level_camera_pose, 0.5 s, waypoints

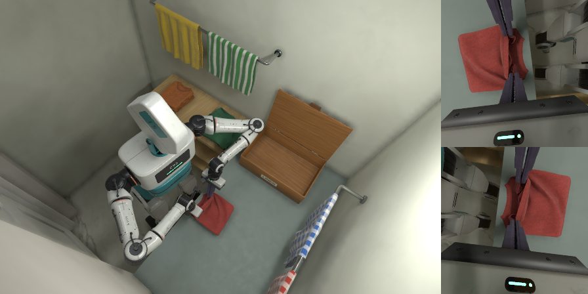R -68 1440 440, 17 98 14, 80 -5 -59, 3. L 7 1444 542, -10 96 -25, -80 7 59, 3. Base. Camera 2303, 4 86 51, 100 -5 0
R483860360517598514580495441003 L502861386490596475420507559003 B500500500

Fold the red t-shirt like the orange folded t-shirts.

R482862361516598514580496441000 L501863386488597477420505560000
